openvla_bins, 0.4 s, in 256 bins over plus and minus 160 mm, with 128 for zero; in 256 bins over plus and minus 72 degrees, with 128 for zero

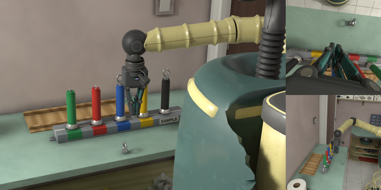R -30 45 1452, -2 92 38, -98 6 -20, 5. Base. Camera 709, 2 -92 -38

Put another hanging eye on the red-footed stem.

95 67 114 127 170 145 1 128 128 128
